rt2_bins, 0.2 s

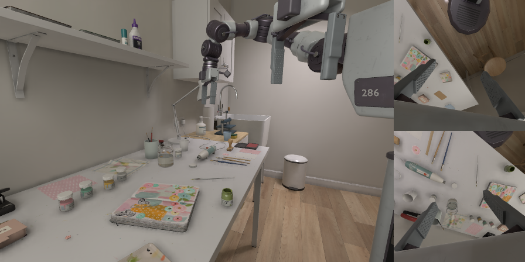R 348 -560 315, 8 4 -100, 2 100 5, 104. L 376 -30 377, 0 0 -100, 0 100 0, 104. Camera 663 256 339, -30 -94 -18, -95 31 0

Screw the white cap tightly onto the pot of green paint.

0 115 115 116 134 124 130 0 128 128 128 128 128 128 0
